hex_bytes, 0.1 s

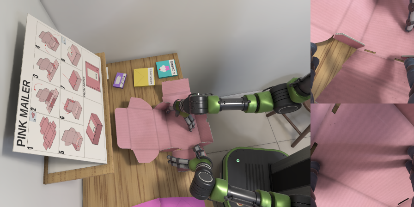R 66 1129 443, -5 100 -8, 79 -1 -61, 126, tips 0 -75 145, 12 74 146, -12 74 146. L 76 1053 251, -46 70 54, 87 25 42, 126, tips 0 75 146, 12 -74 147, -12 -74 147. Base. Camera 1966, -5 90 43, 100 5 0

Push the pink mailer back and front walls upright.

8008008008008008001228008008008008008008008008008137D582D79A84D776000800800800800800800800800800800800800
